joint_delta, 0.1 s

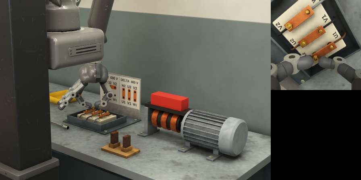R joints -14 63 24 102 -57 30 -78, 482 292 54, -2 2 -100, -79 62 3, 9, tips 0 -17 158, 30 124 157, 0 15 161, -30 125 157. Torso joints 941. Base. Camera -714 -910 573, 74 62 -26, 64 -77 1

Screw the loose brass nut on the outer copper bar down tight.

R529515539494436540264499t500501500i500500500m500499500r500500500 B500500500
